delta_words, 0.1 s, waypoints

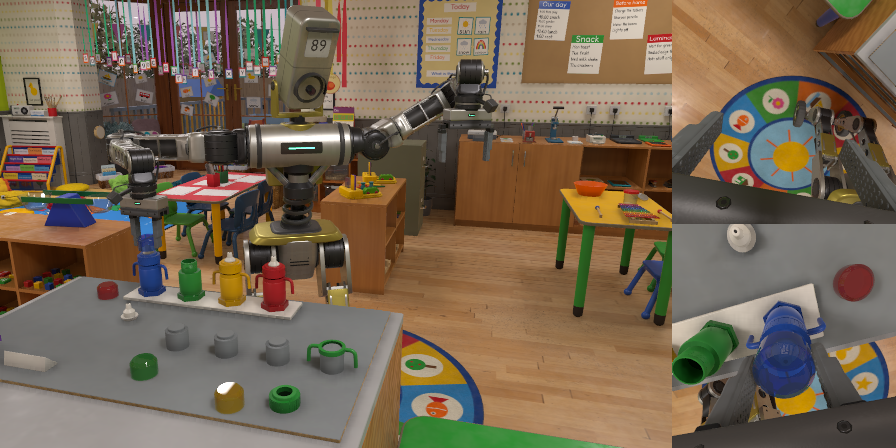R -482 412 1298, 0 100 0, -95 0 30, 51. L 329 201 1356, 0 100 0, -98 0 -21, 110. Base. Camera 571, 0 27 96, 100 0 0

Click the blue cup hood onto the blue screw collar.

R left 1 down 4 tipaway 0 close 10 L right 0 B500500500
